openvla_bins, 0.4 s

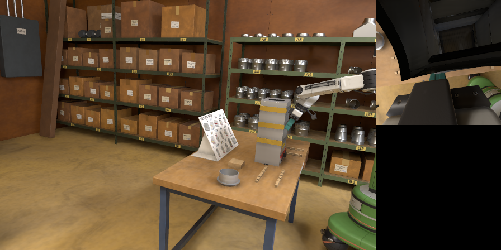R 588 14 1613, -42 82 40, 47 -18 87, 0. Base. Camera 604, 4 -97 -22

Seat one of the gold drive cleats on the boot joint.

131 129 126 128 128 128 0 128 128 128
